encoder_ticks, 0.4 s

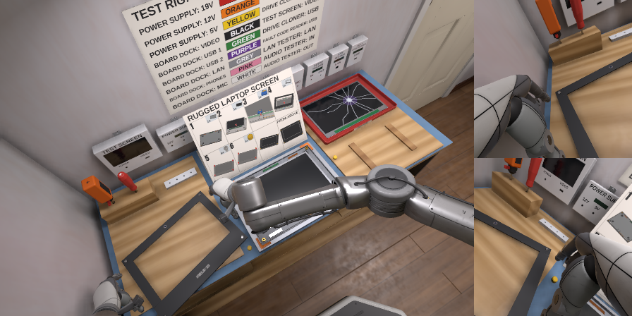R joints 79 -1 -74 59 43 -62 73, 712 258 876, -3 13 -99, 97 24 0, 72, tips 9 -10 133, 16 110 135, 6 47 80, -11 43 72. L joints 22 90 -41 99 64 -37 52, 605 616 878, 5 -14 -99, -94 -33 0, 74, tips 9 10 133, 16 -112 134, 7 -47 80, -11 -43 71. Torso joints 679. Base. Camera 339 298 1726, 51 -17 -85, -46 -88 -10
2950,2035,1204,2719,2542,1342,2878,72,9,-10,133,16,110,135,6,47,80,-11,43,72,2303,3074,1581,3171,2777,1628,2645,74,9,10,133,16,-112,134,7,-47,80,-11,-43,71,679,0,0,2048

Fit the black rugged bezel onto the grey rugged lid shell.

2962,2036,1152,2707,2561,1381,2909,72,9,-10,133,16,112,135,6,47,80,-11,43,72,2292,3054,1576,3158,2740,1636,2661,73,9,10,133,16,-112,134,6,-47,80,-11,-43,72,679,0,0,2048
